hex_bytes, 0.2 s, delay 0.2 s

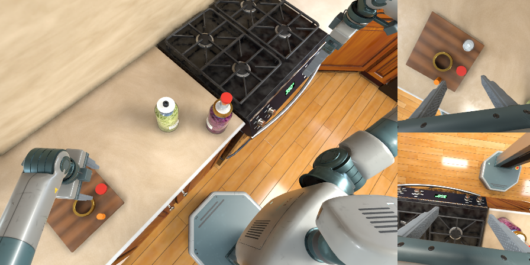R 458 584 504, 0 100 0, -70 0 -71, 128. L -293 770 117, 0 100 1, 6 -1 100, 90. Base. Camera 913, 8 93 37, 100 -8 0

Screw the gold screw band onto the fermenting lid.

8018047FE8008008000008DF76A93980C80F62B4CB800800800
